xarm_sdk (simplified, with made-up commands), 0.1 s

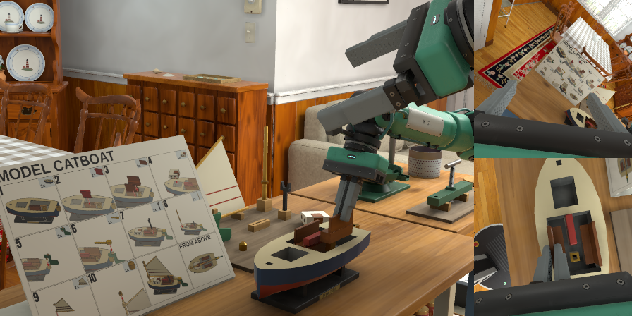R 476 -229 142, 21 36 -91, 87 -49 0, 5. L 466 318 450, 83 -36 -43, -17 -89 42, 110. Camera 450 995 527, 18 -96 -23, -98 -19 2
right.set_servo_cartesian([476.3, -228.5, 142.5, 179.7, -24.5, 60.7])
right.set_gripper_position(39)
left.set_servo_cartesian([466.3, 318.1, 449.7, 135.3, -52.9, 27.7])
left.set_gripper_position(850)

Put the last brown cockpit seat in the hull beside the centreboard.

right.set_servo_cartesian([475.5, -228.5, 124.8, 180.2, -24.2, 60.5])
right.set_gripper_position(0)
left.set_servo_cartesian([466.2, 318.0, 449.8, 135.2, -52.9, 27.7])
